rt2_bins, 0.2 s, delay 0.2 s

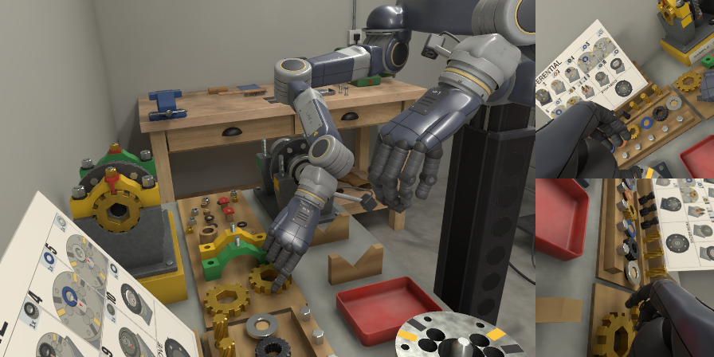R 524 198 32, 36 -22 -91, 55 83 1, 55, tips 15 -1 125, 15 94 126, 6 44 74, -10 40 66, -21 39 60. L 419 411 269, 0 0 -100, -100 0 0, 34, tips 15 -22 124, 21 -71 125, 4 -71 125, -13 -72 122, -28 -74 109. Base. Camera 720 835 505, -25 -89 -39, -96 29 -5

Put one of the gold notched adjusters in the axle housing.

0 128 129 121 128 129 128 107 128 128 128 128 128 128 128 128 128 128 128 128 128 128 128 128 128 128 128 128 128 166 128 128 128 128 128 128 128 128 128 128 128 128 128 128 128 128 128 128
